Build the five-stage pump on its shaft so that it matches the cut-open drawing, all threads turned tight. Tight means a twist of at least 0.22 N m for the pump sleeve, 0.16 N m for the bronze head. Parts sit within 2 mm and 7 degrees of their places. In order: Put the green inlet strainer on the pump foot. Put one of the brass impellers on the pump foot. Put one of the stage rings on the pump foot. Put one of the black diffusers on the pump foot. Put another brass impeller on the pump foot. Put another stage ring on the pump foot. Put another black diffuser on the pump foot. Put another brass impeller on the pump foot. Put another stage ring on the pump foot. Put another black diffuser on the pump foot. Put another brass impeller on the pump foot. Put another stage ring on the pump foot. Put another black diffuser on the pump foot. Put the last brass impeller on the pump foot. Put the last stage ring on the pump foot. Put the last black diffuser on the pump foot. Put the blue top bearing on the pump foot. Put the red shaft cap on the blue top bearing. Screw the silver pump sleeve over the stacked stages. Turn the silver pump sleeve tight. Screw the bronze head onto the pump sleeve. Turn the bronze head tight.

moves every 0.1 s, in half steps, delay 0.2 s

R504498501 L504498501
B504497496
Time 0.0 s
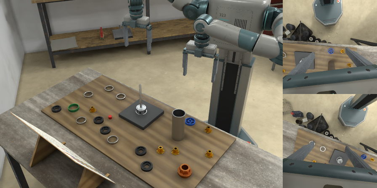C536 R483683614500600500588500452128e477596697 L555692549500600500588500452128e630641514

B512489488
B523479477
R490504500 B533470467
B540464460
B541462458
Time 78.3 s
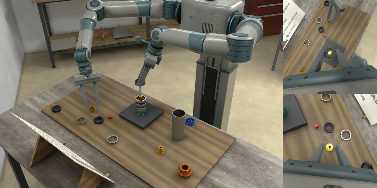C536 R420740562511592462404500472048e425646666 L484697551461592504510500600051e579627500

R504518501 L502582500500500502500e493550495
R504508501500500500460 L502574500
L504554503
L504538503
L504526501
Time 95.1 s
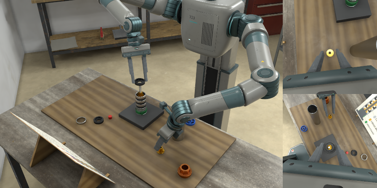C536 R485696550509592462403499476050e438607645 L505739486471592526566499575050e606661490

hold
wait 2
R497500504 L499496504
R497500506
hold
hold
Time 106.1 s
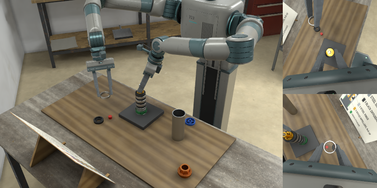C536 R444709545509592462403499476051e430623653 L486706550462592509523500597038e581628499

R632450514 L614512471500502500507e605512467
R629466516 L613544468e605532467
R621478514 L607562469500502500508e600546470
R599490513 L602574471500504498500e598556474
R573494510 L602576472500504498507e599554480
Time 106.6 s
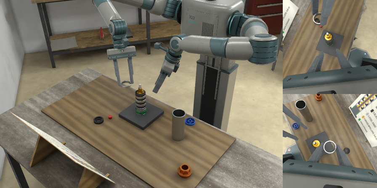C536 R470697548509592462403499476051e436609650 L506704545461592509523501597051e601627493

R543498509 L602576472e606556483
L602576472500502500507e607554492
R508498503 L600576474500504500500
L596576473500504500504
L583582477
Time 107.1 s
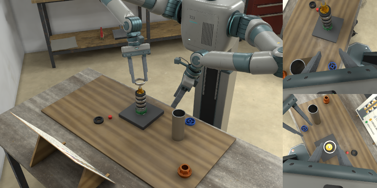C536 R485695550509592462403500476051e439604646 L528720538462592510525500597073e624639488

L566582483
L542574491e532540505
L521558497e510528502
L508534501e498516500
Le496508499
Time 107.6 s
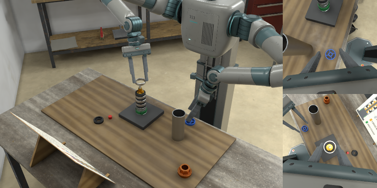C536 R485695550509592462403500476051e439604645 L544738534462592511527500596077e642650490

hold
hold
hold
hold
hold
L500498502
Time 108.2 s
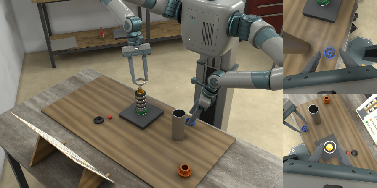C536 R485695550509592462403500476051e439604645 L545742533462592511527500596077e642652490

R499500506 L498498502
hold
L497498504
hold
R500498502
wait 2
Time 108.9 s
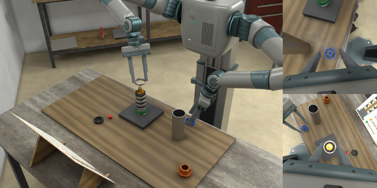C536 R485696550509592462403500476051e439605646 L544742533462592511527500596077e641652489

R500518502
R502538502
R501558504
R502564502
R499554504
R501540504e497522483
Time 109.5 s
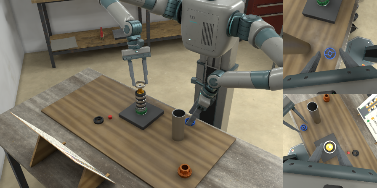C536 R485701550509592462403500476051e438608644 L544742533462592511527500596077e641652489

R501520504
L502498502
hold
hold
hold
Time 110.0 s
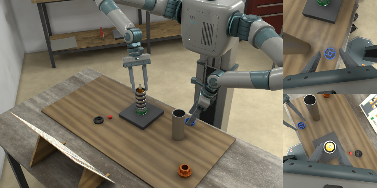C536 R485709550509592462403500476051e437612641 L544742533462592511527500596077e641652489

hold
R500500500
hold
R500500502500500500520
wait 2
R502498502
R501494504
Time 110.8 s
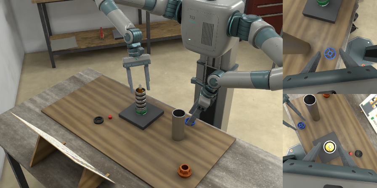C536 R485710550509592462403500476071e437612641 L544742533462592511527500596077e641652490

R500482514
R493468529
R482460558
R467460576500504500500e483486588
R440488557500512500500e481502576
R415520522500522500503e483522544
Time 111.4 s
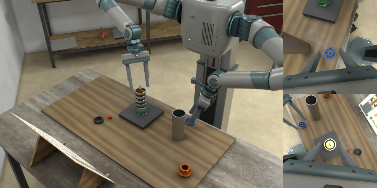C536 R483706554509592462403500476071e436610647 L545742533462592511527500596077e641652490

R399550487500528500500e485538508
R394562464500530500500e482554489
R394566454500530500500e484560475
R396566454500530500500
R396564454500532502500
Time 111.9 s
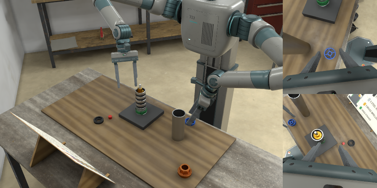C536 R466710558504592461400500490074e432614656 L544742533462592511527500596077e641652490

R396564454500532502503
R396566452500532502500
R398568453498530502500
R412572459498526502500
R430576468498520502500
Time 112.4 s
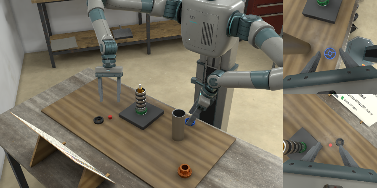C536 R444724548496592462401501513077e430626649 L544742533462592510527500596077e641652490

R455568480500514502500
R477556490
R492534497
R498514500498502502500
hold
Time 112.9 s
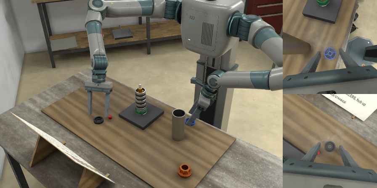C536 R430740541490592463404501527077e430637642 L544742533462592510527500596077e641652490

R502498502
hold
hold
R502508502
R502516502
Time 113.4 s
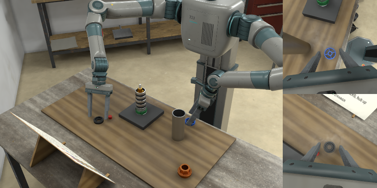C536 R429742541489592462404500527077e430639641 L544742533462592511527500596077e641652490

R502524502
R502522502
R502516502
hold
hold
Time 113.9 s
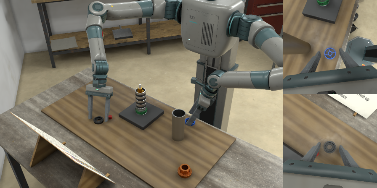C536 R429746541489592462404500527077e430641641 L544742533462592511527500596077e641652490

hold
R502498502500500500464
hold
hold
hold
R502486502
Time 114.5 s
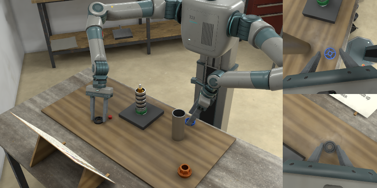C536 R429746541489592462404500527051e430642640 L544742533462592511527500596077e641652490

R504464503
R515436505500496500500
R535410508500488500500e501448518
R555392511500482500500e505432519
R569384514500476500500
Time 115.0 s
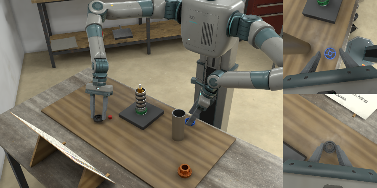C536 R430742541490592462404500527050e430639642 L544742533462592511527500596077e641652490

R579382515502474500500
R583382516502474500500
R588386517502472500500
R596394518500470498500e511446516
R606406520500470498500e515448509
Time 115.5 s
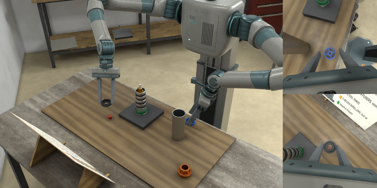C536 R444718543495592461401499511050e431624648 L545742533462592511527500596077e641652490

R618420522500468498500e516452499
R626438523500470500500
R630458524502470500500
R616474520500474498500
R593488516500480498500
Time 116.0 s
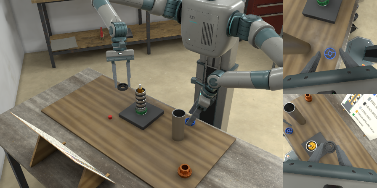C536 R466699547504592461401499489050e434613650 L544742533462592511527500596077e641652490

R561494512500488498500
R533498510
hold
R504498503500498500500
hold
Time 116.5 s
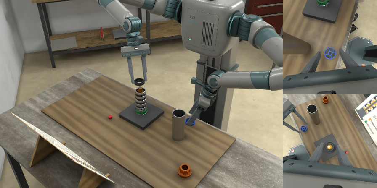C536 R484696550509592462403500476050e437609646 L545742533462592511527500596077e641652489

hold
R502518502 L500506502
R502538502e496516489 L502516502
R500548502 L502522502
R500544502 L502520500
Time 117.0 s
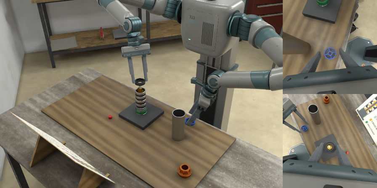C536 R485696550509592462403500475050e437610646 L544742533462592511527500596077e641652489

R500536502 L500514500
R501528504
R501518504
R501508504
hold
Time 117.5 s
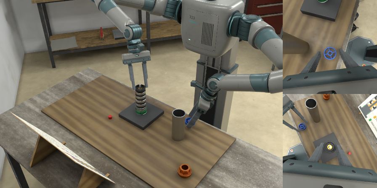C536 R485705550509592462403500475050e436614643 L545746533462592511527500596077e641655490

L502498502500500500464
hold
hold
hold
L500494502
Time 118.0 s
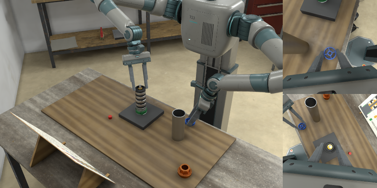C536 R485706550509592462403500475050e436615643 L545746533462592511527500596051e641655490

L500476502
L499454504
L502442502
L501444504
L500460502
hold
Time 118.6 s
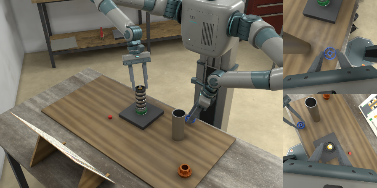C536 R485706550509592462403500475050e436615643 L545741533462592511527500596051e642652490

L500492502
hold
hold
R500500502500500500520 L487484508
L470468511500498500500e458478495
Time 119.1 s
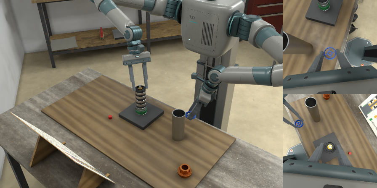C536 R485706550509592462403500475050e436615643 L545736533462592511527500596051e643649490

L444446519500496498500e431462490
R499496506 L425428524500494498500e408452493
R497482518 L412416528500492500500e397446497
R492466533 L406410531500492500500e392440502
R480458561500496500500 L405408533500492502500e395436509
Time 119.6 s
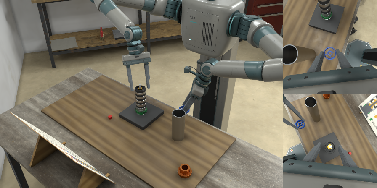C536 R485706550509592462403500475070e435615643 L535727536462592510525499597051e633644489

R465464577500492500495 L405406533500492502500e396440515
R444500557500478500500 L403408532500492502500e399442520
R426538520500466500495 L401412532500492500500e396446525
R416570484500456500500 L393424533500490500500e391448530
R413582463500454500496 L387436532500490502500e388458536
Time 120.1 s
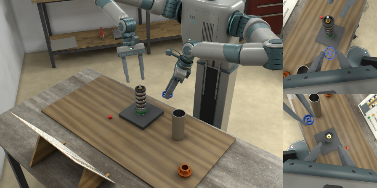C536 R478702561512592462405499468060e432614658 L514707542462592507519500598051e611631490

R416586456500452500500 L387452534500492502500e388470540
R418586456500452502495 L393466535500492502500e394484539
R418584458500452502500 L412480530e413492534
R420584458498454502497 L436490522500494502500
R427588461498458502500 L463496512
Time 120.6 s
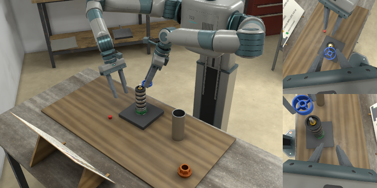C536 R459719553525592470422500438051e428631655 L490696549462592505512500599051e588622498

R443590466498466502500
R463580478500478502500
R484564489500488502500
R494538497
R500516500
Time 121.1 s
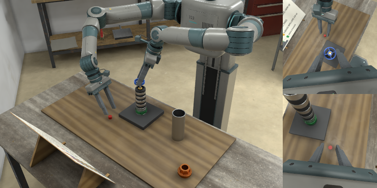C536 R445738546532592477440501420048e429649644 L483696551461592504510500599051e580621502

hold
hold
hold
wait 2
R504496499 L506498499
hold
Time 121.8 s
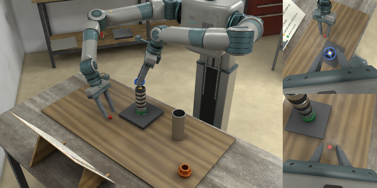C536 R445742546532592477441500419048e429652642 L483696551461592504510500599051e580621501

hold
hold
R504498501
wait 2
R504508501 L504506501
R502516500 L504512501
R502524502 L502518500
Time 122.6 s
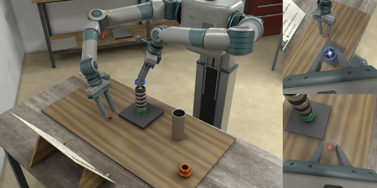C536 R445741546532592477441500419048e429652642 L484696551461592504510500599051e580621501

R502524502 L502520500
R504516503 L502522500
R504506501500500502461 L504522501
L504522501
L504522501
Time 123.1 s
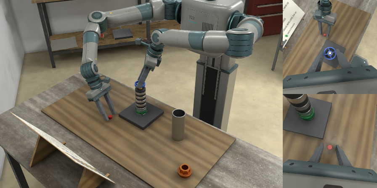C536 R445746546532592477441500419048e430654642 L484699551461592504510500599051e579623501

hold
R502494500
R502476500
R502454502e498474498 L504500501
R502442502
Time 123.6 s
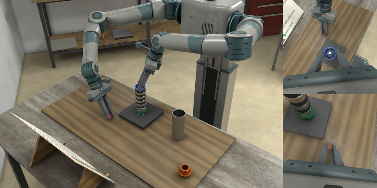C536 R445746546531592477441499419018e430654642 L484703551461592504510500599051e579626500

R504444503
R504460501
hold
R502490500500500498500
R502496500
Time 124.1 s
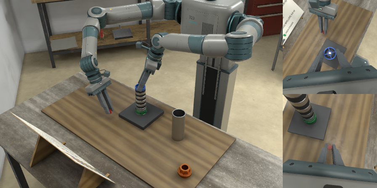C536 R445737546531592477441499419018e429648643 L484703551461592504510500599051e579626500

hold
hold
hold
L502500500500500500520
hold
hold
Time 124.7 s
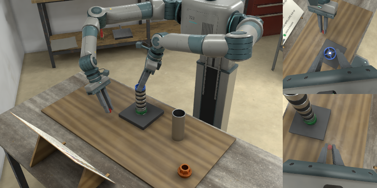C536 R445736546532592477441500419018e429648643 L484703551461592504510500599051e579626500

hold
R504494501
R514482502500506502500
R526466504500512502500 L506496501
R542442505500522500500 L516482501
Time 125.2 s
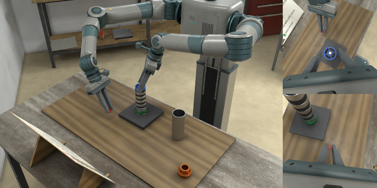C536 R445735546532592477441500419018e429648643 L484704550461592504510500599071e579626500

R558418506500530500500 L533468497
R568404505500536500500e503422519 L560454492500498500500e551470486
R574398506500538500500e508414515 L584452482500492498504e572464482
R576394507500540498500e512412512 L579466450501470492500e563466486
R578396509500540498500e517414509 L562486421501446484504
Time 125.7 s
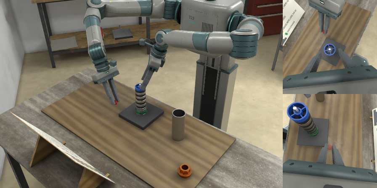C536 R455721547526592471427499432018e429637648 L490698550461592504510500600074e583623499

R578400507500542498500e524410502 L539502399504428478500
R582410510500542498500 L528510395504418476503
R587428511500540498500 L531516400508414479500
R591448511500538500500 L540516407508414479500
R582470510502530500500 L555516414511414482500
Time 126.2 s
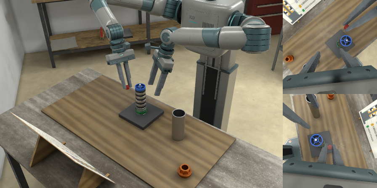C536 R471700548516592464409499458018e433617650 L501697532474596492466499594082e592617498

R564486507500522500500 L566516422513414482500e524502492
R538496504500514498500 L576516432517414485500e538504488
L585518441518414487503
L589524450518418489500
R504498503500500500500 L588530462516428490500
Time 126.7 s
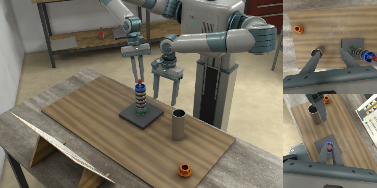C536 R485696549509592462403500475018e439605645 L513701514493599492416499554082e597617496

L567538475511450494500
L541540487507472497500
L517528497
hold
hold
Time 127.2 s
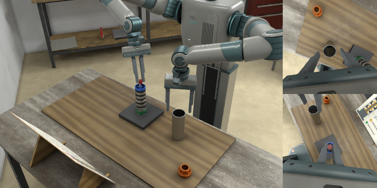C536 R485695550509592462403500476018e439605645 L527708507499600500401499516085e609622493

L502500502500500500500
R502498502 L502498502
hold
hold
hold
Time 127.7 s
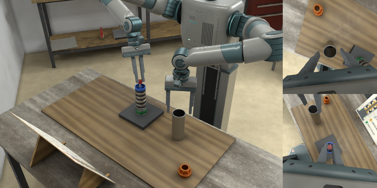C536 R485696550509592462403500475018e439605645 L528709508500600500401500515085e610623492

R499500504 L499498504
hold
L499498504
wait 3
R500504502 L502510502
R500510502 L502524502
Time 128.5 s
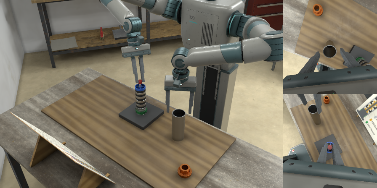C536 R485696550509592462403500475018e439605645 L527709508500600500401500515085e609623492

R500516502 L502538500
R502518500 L502542500
R502518500 L502538500
R502518502 L502528502
R502516502 L500516502
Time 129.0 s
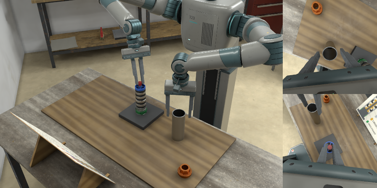C536 R485699550510592462403500476018e439606645 L527716508500600501401500515085e608626492

R502514502
hold
hold
L502500500500500500463
hold
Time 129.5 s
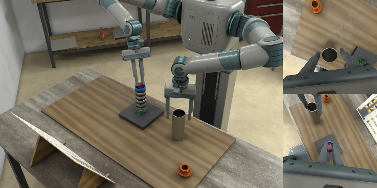C536 R485700550509592461403500475018e438608644 L527719508500600500401500515085e608628491

hold
hold
L500494500
R500508500 L500476500e497484504
R502502500 L500454500
R502496502 L500438502
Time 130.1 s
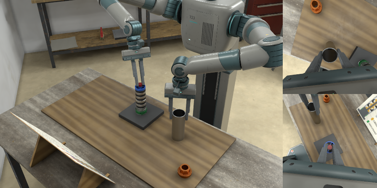C536 R485700550510592461403500475018e438608644 L527719508500600501401500515059e608629491

R502492502 L500436502
L501452504
L502472502
hold
hold
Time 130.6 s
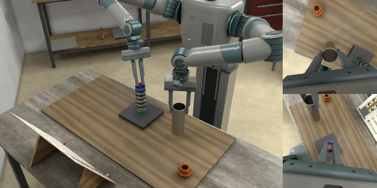C536 R485700550510592462403500475018e438608644 L527709507500600501401500515059e609623492

hold
R502492500500500500520 L492478513500492500500
L480460525500486500500
L462434542500476500500
R499498508 L450414555498468500500
R497484520e499492516 L441400563498462500500e435436536
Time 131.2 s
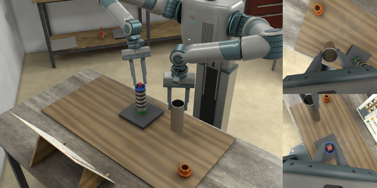C536 R485699549510592462403500475038e438607644 L525705510500600501400500510059e608621493

R492468535e498484538 L436394568500460500500e432430543
R483454564e490484571 L435390570500460502500
R471454590500500500509e481492602 L435390570500458502500
R446466603e473512625 L435392570498458502500
R424482603500500500510e472530633 L433396572498458500500
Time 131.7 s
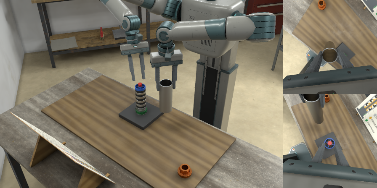C536 R483694556510592462403500476040e438604650 L512684523500600501402500482059e595608501

R407498596e474548631 L426410577500456500500
R398508590500500500510e481552627 L422428580500454502500
R392512585 L419458584500454502500
R393512583502500500509 L421482584500458502500
R397512582 L435500570500466502500
